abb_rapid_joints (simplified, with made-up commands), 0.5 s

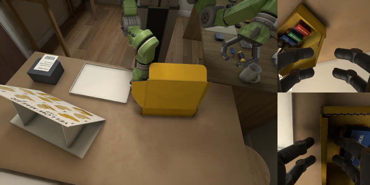R joints -10 -6 46 78 125 140 46, 521 -123 62, 16 2 -99, 1 100 2, 32, tips 19 -23 146, 18 25 147, -18 23 147, -18 -23 147. L joints 17 -16 80 75 142 159 -20, 515 209 254, 38 -36 -85, 68 73 0, 30, tips 19 23 130, 18 -23 131, -18 -23 131, -18 23 131. Torso joints 707. Base. Camera 920 -183 642, -56 6 -82, 3 100 6
T_ROB_R: MoveAbsJ [-9.9,-5.7,45.5,78.3,125.4,140.0,46.3], v10, fine, tool0;
T_ROB_R: g_MoveTo 32.2;
T_ROB_R: Set_thumb [18.5,-23.0,146.4];
T_ROB_R: Set_index [18.4,25.2,147.1];
T_ROB_R: Set_middle [-18.4,22.8,146.7];
T_ROB_R: Set_ring [-18.4,-22.8,146.7];
T_ROB_L: MoveAbsJ [16.9,-16.5,79.5,74.5,141.6,158.6,-20.1], v10, fine, tool0;
T_ROB_L: g_MoveTo 29.7;
T_ROB_L: Set_thumb [18.8,22.9,130.3];
T_ROB_L: Set_index [18.4,-22.8,130.7];
T_ROB_L: Set_middle [-18.4,-22.8,130.7];
T_ROB_L: Set_ring [-18.4,22.6,130.9];
Set_torso [707.3];
Set_base [0.0,0.0,0.0];

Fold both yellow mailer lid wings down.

T_ROB_R: MoveAbsJ [3.0,-18.8,56.9,91.2,137.0,142.3,14.8], v200, fine, tool0;
T_ROB_R: g_MoveTo 30.4;
T_ROB_R: Set_thumb [18.5,-23.1,146.3];
T_ROB_R: Set_index [18.4,23.2,147.1];
T_ROB_R: Set_middle [-18.4,22.3,146.9];
T_ROB_R: Set_ring [-18.4,-23.1,146.8];
T_ROB_L: MoveAbsJ [16.0,-16.8,68.4,88.4,150.4,149.4,-12.9], v150, fine, tool0;
T_ROB_L: g_MoveTo 30.1;
T_ROB_L: Set_thumb [18.8,23.0,130.3];
T_ROB_L: Set_index [18.4,-23.7,130.1];
T_ROB_L: Set_middle [-18.4,-23.7,130.1];
T_ROB_L: Set_ring [-18.4,22.9,131.0];
Set_base [0.1,0.1,0.0];
